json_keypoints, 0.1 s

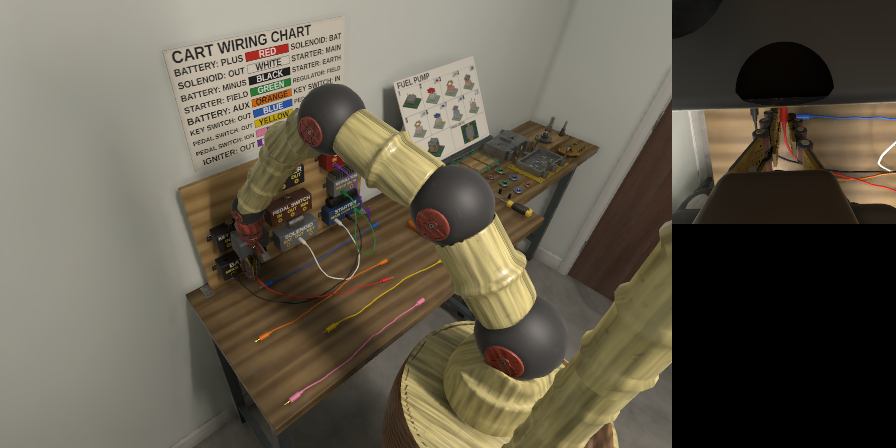R 728 -20 971, 19 -4 -98, -20 -98 0, 11. Camera 45 434 1833, 47 -59 -65, -78 -63 1
{"arm": {"points": [705.2, -15.0, 1088.5, 730.8, -4.5, 970.7, 724.6, -35.2, 970.8]}}

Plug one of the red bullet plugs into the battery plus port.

{"arm": {"points": [708.1, -15.6, 1089.1, 733.7, -10.5, 971.5, 729.8, -30.1, 971.5]}}
